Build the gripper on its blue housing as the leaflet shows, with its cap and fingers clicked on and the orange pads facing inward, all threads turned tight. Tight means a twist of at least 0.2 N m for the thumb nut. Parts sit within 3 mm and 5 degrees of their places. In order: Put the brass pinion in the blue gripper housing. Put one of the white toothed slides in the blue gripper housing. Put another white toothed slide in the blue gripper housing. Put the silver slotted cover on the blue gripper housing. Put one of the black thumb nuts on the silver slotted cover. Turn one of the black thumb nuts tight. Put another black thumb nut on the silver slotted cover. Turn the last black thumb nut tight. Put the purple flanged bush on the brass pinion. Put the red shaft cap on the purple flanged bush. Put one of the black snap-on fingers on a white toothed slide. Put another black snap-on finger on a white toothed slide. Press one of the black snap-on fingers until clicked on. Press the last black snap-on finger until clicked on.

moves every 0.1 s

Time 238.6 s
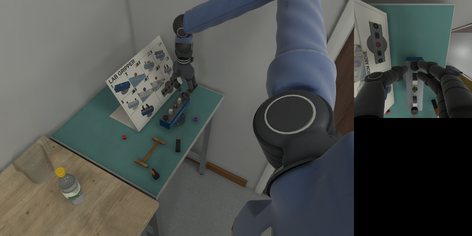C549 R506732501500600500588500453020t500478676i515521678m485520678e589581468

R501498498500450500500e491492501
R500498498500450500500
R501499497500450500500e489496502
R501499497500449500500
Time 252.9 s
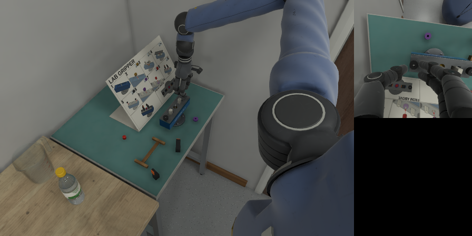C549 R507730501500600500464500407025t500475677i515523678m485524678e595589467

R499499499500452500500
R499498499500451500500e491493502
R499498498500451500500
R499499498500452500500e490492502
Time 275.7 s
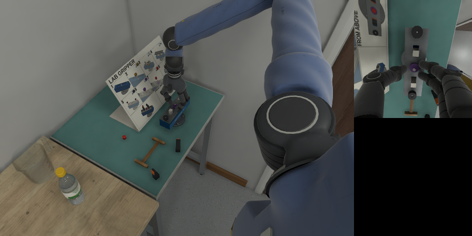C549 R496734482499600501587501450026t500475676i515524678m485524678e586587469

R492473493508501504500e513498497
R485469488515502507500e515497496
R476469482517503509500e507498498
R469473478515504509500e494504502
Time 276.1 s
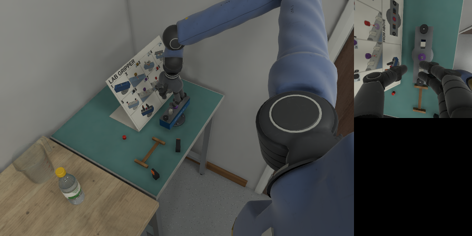C549 R488721477489597521584520449026t500475676i515524678m485524678e592586468

R459477475510504508500e479507506
R453484473504504506500e469511508
R451492472499505504500e461515509
R450497472497505504500e455516509
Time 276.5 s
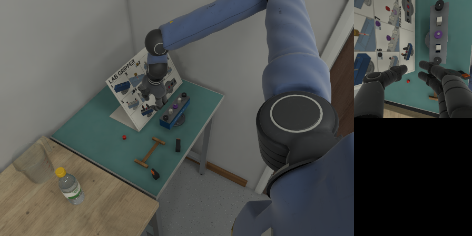C549 R468716466483595526578529444026t500475676i515524678m485524678e580591471

R451504472498505504500e453515507
R452512471498505504500
R456521473497505504500
R461530477496505503500
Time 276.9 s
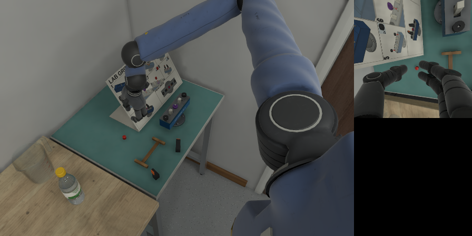C549 R447723455480595523572531437026t500475676i515524678m485524678e559597473

R469538481495504500500
R476545486492504496500
R483543491492503496500
R492534494495502498500
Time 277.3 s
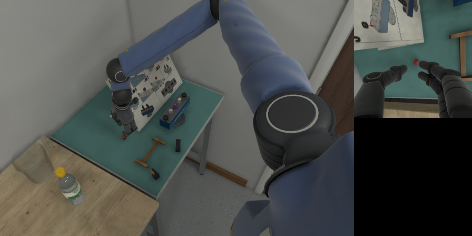C549 R437742449486598515569520431026t500475676i515524678m485524678e539604472

R498520497498501500500
R502509498
R501502498
R501500499500500500500
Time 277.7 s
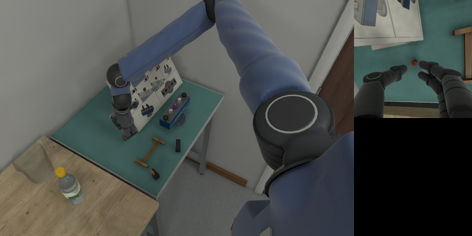C549 R437747449486598514569520430026t500475676i515524678m485524678e536606471

hold
hold
R501498499
R500502500498500498500
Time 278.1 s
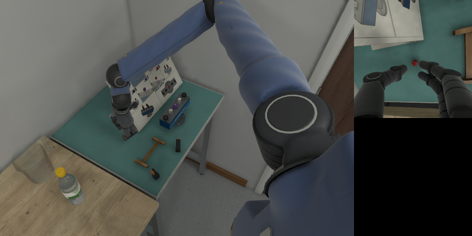C549 R437747449487598513569519430026t500475676i515524678m485524678e535606471

R499508503493500493500
R498515505490500490500
R497518505491500491500
R498517503494500494500
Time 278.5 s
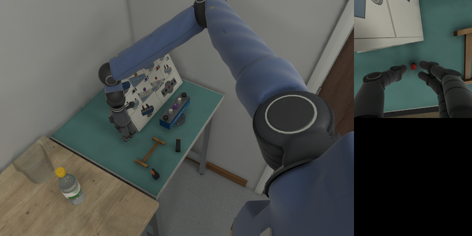C549 R436754451499600501570501429026t500475676i515524678m485524678e528610470

R500513501
R502507499e492503498
Re495499499
R501498499
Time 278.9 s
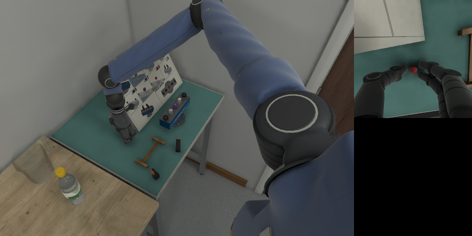C549 R436758451500600500570500429026t500475676i515524678m485524678e525611469

hold
hold
Rt500505500i500496500m500495500
hold
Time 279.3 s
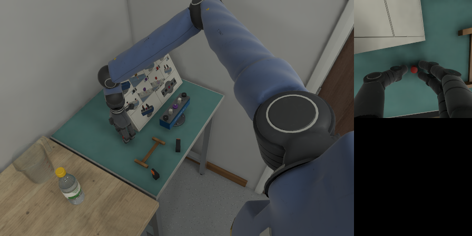C549 R436758451500600500570500429023t500477676i515522678m485522678e524611469

Ri500496500m500495500
Rt500505500i500496500m500495500
Rt500505500i500496500m500495500
Ri500496500m500495500
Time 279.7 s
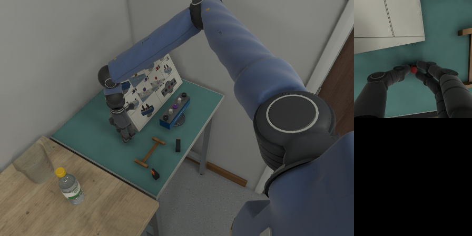C549 R436758451500600500570500429013t500482676i515518678m485517678e525611469

Rt500505500i500496500m500495500
Rt500499500i500496500m500499500
Rt500499500i500496500
Ri500496500m500500499
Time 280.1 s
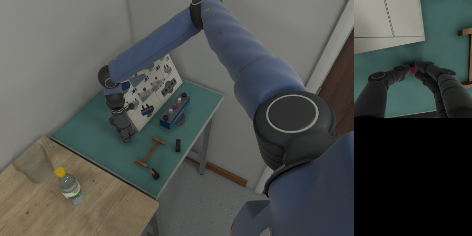C549 R436758451500600500570500429009t500482677i515513678m485515679e525611469

Ri500496500
Ri500496500
Ri500495500
Rt500503499i500499499m500498499
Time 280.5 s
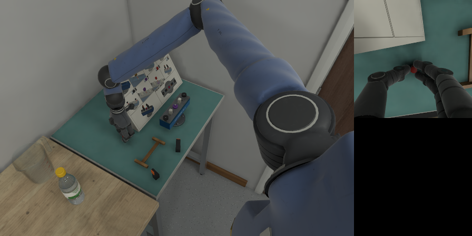C549 R436758451500600500570500429008t500482677i515509678m485516678e525611469

Rt500504498i500499499m500497499
Rt500504499i500500499
hold
Ri500498499
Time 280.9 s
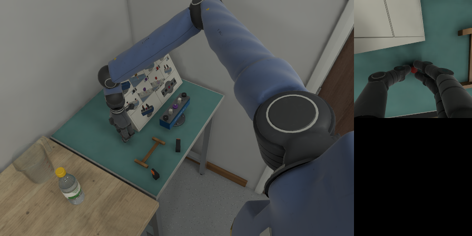C549 R436758451500600500570500429006t500484676i515510678m485515678e525611469

Rm500497499
hold
Rt500503499
R504494497501500501500
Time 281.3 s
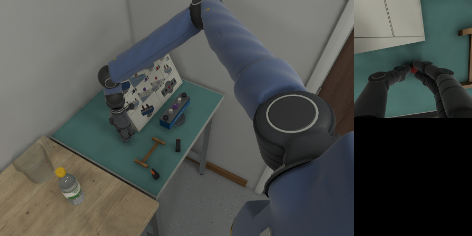C549 R436758451500600500570500429006t500484677i515510677m485515678e525611469

R509486492502499502500
R518481485506499506500
R526482478512498511500
R533482471514498513500
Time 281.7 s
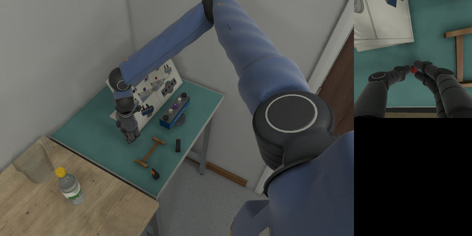C549 R444751444488599512571517432006t500484677i515510677m485515678e535607471

R538482467512497512500
R541481467509497507500t500504498m500496499
R544481469504496502500
R546479472501496499500i500498499
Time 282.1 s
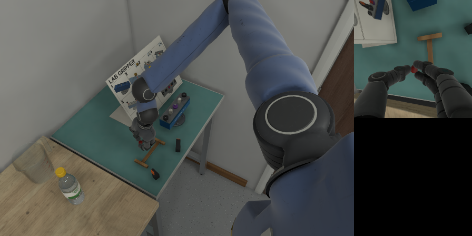C549 R459744432479595522572530437005t500484676i515510677m485515678e548602473

R549477478500496497500
R551475488501496496500
R550474501501496495500e548480497
R545475518502496495500
